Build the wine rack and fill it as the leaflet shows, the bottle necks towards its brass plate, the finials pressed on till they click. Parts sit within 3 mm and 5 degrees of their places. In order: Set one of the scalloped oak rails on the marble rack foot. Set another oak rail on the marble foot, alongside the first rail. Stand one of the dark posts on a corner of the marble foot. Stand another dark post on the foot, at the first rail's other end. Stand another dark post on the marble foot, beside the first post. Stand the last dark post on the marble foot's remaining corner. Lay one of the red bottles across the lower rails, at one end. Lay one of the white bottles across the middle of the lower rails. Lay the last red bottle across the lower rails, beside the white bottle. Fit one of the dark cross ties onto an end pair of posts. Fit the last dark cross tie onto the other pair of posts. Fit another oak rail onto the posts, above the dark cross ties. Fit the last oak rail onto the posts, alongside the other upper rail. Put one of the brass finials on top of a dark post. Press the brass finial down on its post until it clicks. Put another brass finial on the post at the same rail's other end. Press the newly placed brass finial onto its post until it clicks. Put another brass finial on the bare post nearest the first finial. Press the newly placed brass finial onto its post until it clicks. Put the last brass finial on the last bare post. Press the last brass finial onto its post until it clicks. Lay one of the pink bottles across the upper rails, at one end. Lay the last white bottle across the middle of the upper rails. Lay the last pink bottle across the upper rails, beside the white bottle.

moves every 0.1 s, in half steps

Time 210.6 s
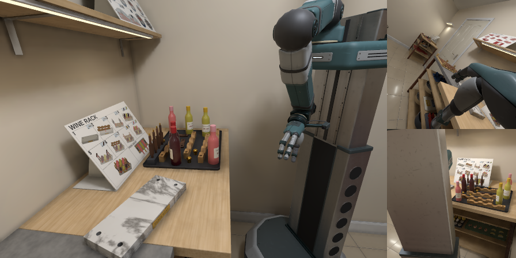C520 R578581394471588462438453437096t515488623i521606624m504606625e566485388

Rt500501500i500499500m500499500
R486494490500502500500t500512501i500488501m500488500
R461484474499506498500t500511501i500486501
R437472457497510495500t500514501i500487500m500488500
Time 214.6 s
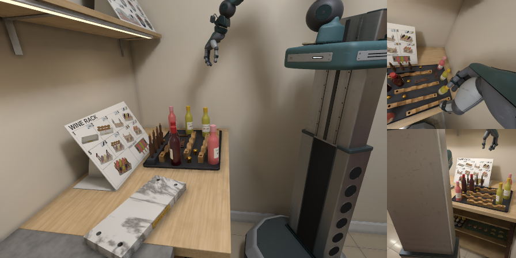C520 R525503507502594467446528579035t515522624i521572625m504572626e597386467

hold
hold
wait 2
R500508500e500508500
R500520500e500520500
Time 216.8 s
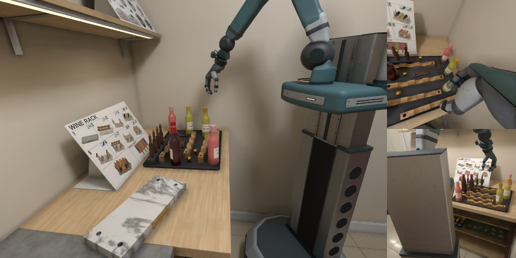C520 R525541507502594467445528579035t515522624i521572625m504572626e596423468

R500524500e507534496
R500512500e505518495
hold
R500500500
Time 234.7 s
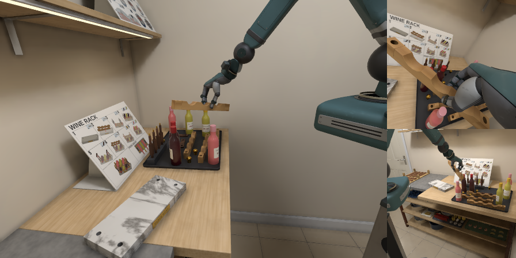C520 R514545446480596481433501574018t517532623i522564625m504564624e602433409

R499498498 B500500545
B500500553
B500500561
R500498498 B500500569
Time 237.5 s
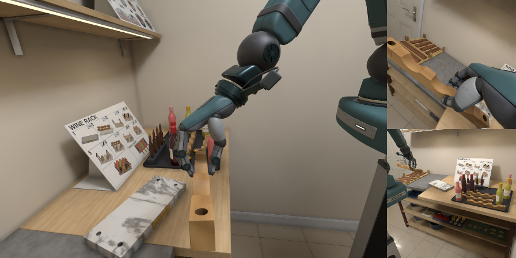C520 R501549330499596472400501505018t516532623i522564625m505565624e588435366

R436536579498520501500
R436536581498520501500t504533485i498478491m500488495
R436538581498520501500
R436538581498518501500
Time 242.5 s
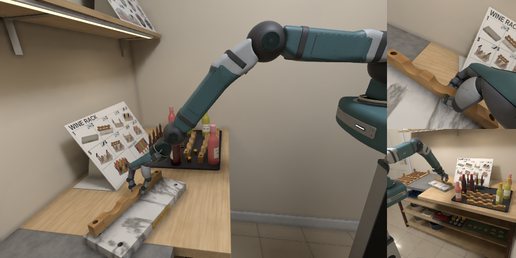C520 R450602386487596475409498541017t517532623i520565625m505565624e548491386

R500512498
R500502500500500500500
R500502500t503533484
hold
Rt502526490i500482494m500491497
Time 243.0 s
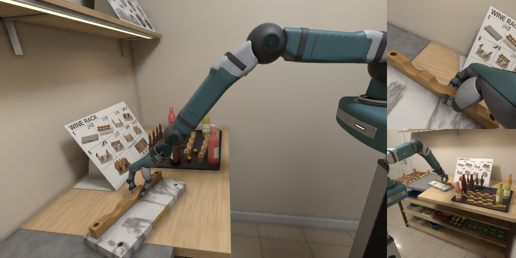C520 R450603386487596475409498541018t517532623i520565625m505565624e548493386

Rt500509497i500494498m500497499
Rt500499500i500501500m500501500
Rt500497500i500503500m500503500
Rt500496500i500505500m500505500
Rt499492500i500507500m500507500
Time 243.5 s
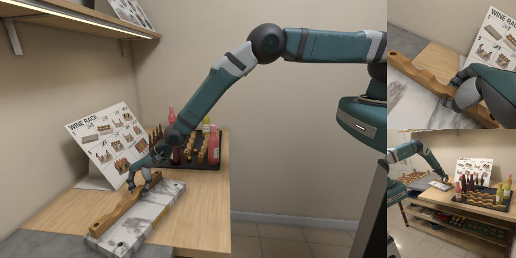C520 R450603386487596475409498541024t517529623i520568625m505568624e548493386

Rt499493501i500504501m499504501
Ri500501501m499501501
Ri501499500
hold
R500500500
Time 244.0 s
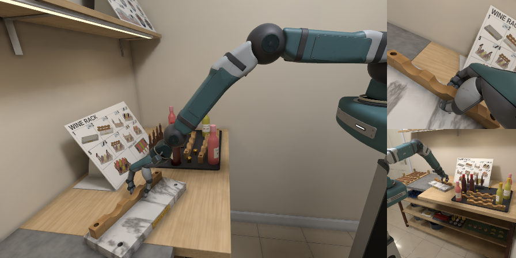C520 R450603386487596475409498541035t515522624i521571625m504571625e548493386

hold
hold
R500470500m500501500
R501438502
R506412516504498499500
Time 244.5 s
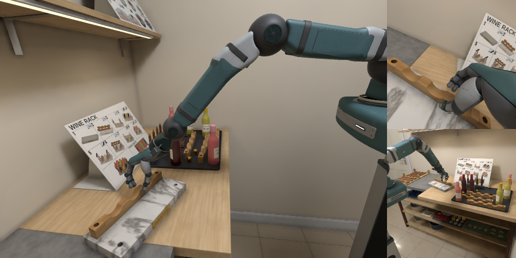C520 R450595386487596475409498541035t515522624i521571625m504572625e549488386

R514406535506498500500
R520412557511496499500
R528424575515494500500
R530432584517494498500
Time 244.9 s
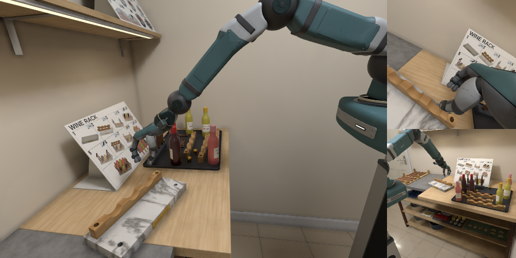C520 R455577399487598483408494538035t515522624i521571625m504572625e555472390

R531434587517496498500
R531434587517496498500
R533436589517496496500
R532440591517496496500
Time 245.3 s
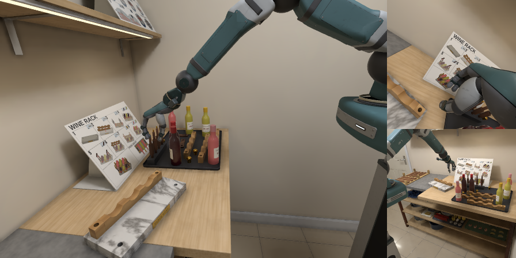C520 R462564418489599495406491534035t515522624i521571625m504572625e562461396

R534444593517496496500
R535454598520494495500
R536462600520494495500
R537476605520496495500
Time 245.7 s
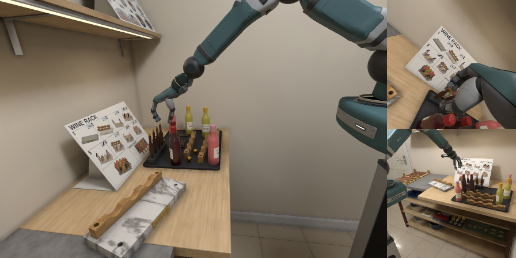C520 R469554438492599509405490529035t515522624i521571625m504572625e569454403

R539488607520496495500
R539502607520496493500
R539514607520494493500
R537528605519494490500
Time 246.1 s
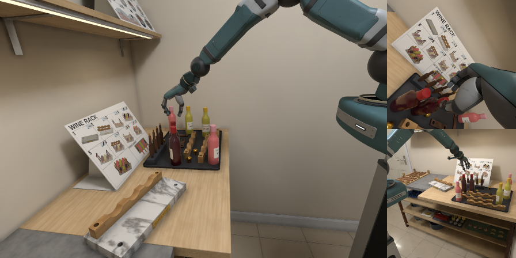C520 R477555461496597523403491524035t515522624i521571625m504572625e572455411

R536538602518496492500
R537548598518496492500
R535554596518496492500
R536558594517494492500
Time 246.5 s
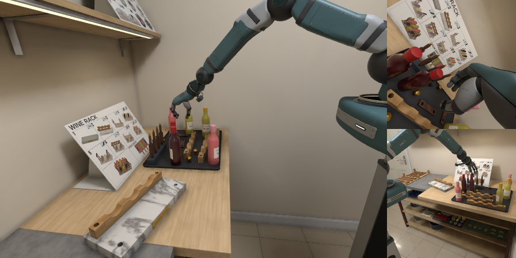C520 R485566481501594535402494520035t515522624i521571625m504572625e571462420

R534558593517494490500
R534562591517494490500
R532568585515496491500
R524580566512496495500
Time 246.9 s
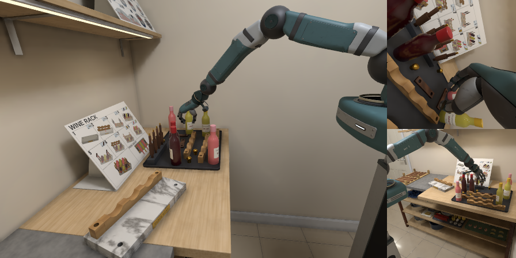C520 R492579500506589545401499516035t515522624i521571625m504572625e571474430

R517590546509498496500
R510580525
R506560510
R502530500502500500500
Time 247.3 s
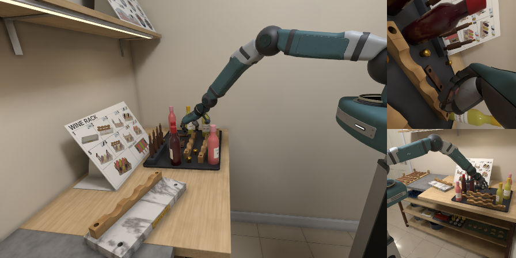C520 R494594504507588547401500515035t515522624i521571625m504572625e569488435

R500510498
hold
hold
hold
R498522501
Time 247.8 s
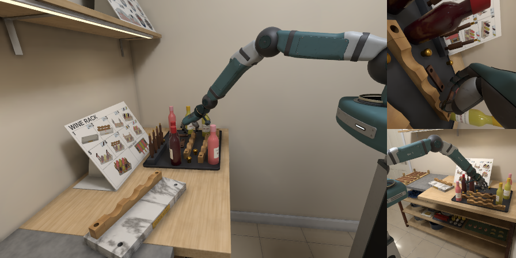C520 R494595504507588548401500515035t515522624i521571625m504572625e569489435

R498544501
R498558501
R498556500500500500500
R500548498
